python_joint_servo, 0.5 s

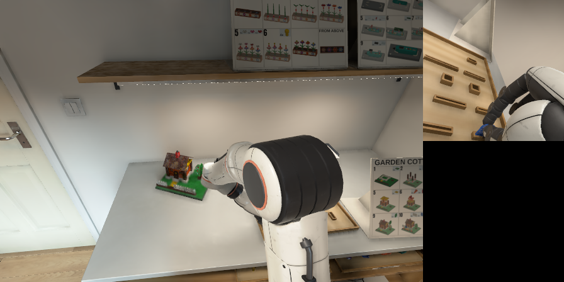R joints -12 19 117 -74 96 118, 480 -104 42, -4 -28 -96, -34 -90 27, 0, tips 25 71 172, 32 88 176, 8 52 102, -13 47 96, -28 49 86. Torso joints 417. Base. Camera 30 149 705, 84 -7 -54, -9 -100 0
arm.servo_j([-0.203, 0.339, 2.050, -1.296, 1.668, 2.057])
arm.gripper.move(0.000)
arm.move_thumb(0.025, 0.071, 0.172)
arm.move_index(0.032, 0.088, 0.176)
arm.move_middle(0.008, 0.052, 0.102)
arm.move_ring(-0.013, 0.047, 0.096)
arm.move_little(-0.028, 0.049, 0.086)
torso.move(0.417)
base.move(0.000, 0.000, 0.000)

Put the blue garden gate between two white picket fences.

arm.servo_j([-0.218, 0.306, 2.021, -1.309, 1.736, 1.990])
arm.move_thumb(0.026, 0.082, 0.168)
arm.move_index(0.031, 0.078, 0.173)
arm.move_middle(0.008, 0.051, 0.102)
arm.move_ring(-0.013, 0.047, 0.095)
arm.move_little(-0.027, 0.049, 0.086)
